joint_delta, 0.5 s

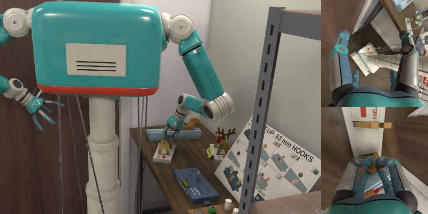R joints -16 31 -18 106 43 -66 -19, 253 -280 851, 14 36 -92, 83 46 31, 12, tips 0 -12 122, 12 0 123, 0 13 124, -13 0 123. L joints -9 65 -39 114 -91 30 -63, 253 267 944, 23 -68 -70, 25 -66 71, 126, tips 0 73 123, 73 0 123, 0 -73 123, -73 0 123. Torso joints 673. Base. Camera -1166 -149 1519, 94 -6 -34, -5 -100 4

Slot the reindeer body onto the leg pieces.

R497500505510500492502533t500482501i517500500m500517500r483500500 B500500500
